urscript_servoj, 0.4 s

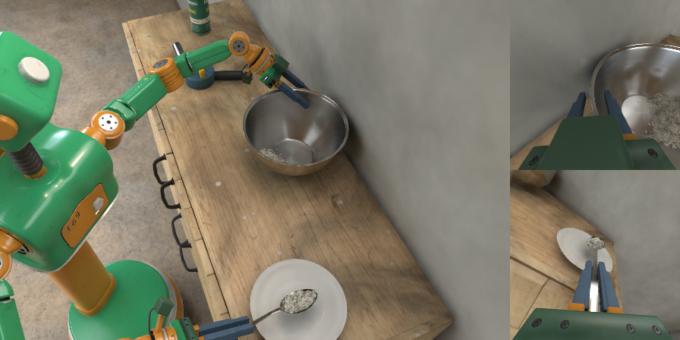R joints 51 44 -45 100 -111 33 -35, 533 -62 62, 71 66 -26, 68 -53 50, 11. L joints 63 87 -38 59 100 -60 -25, 443 535 99, 82 8 -57, 12 -99 3, 35. Torso joints 604. Camera 650 -280 878, -24 55 -80, 92 40 0
servoj([0.8835, 0.7760, -0.7798, 1.7481, -1.9350, 0.5819, -0.6193]) # right
rq_move(218) # right
servoj([1.1033, 1.5174, -0.6708, 1.0343, 1.7400, -1.0493, -0.4446]) # left
rq_move(143) # left
set_torso([0.604])

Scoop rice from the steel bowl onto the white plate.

servoj([0.9109, 0.7894, -0.8196, 1.7961, -2.0833, 0.5835, -0.7300]) # right
rq_move(230) # right
servoj([1.1006, 1.5191, -0.6710, 1.0358, 1.7459, -1.0491, -0.4502]) # left
rq_move(116) # left
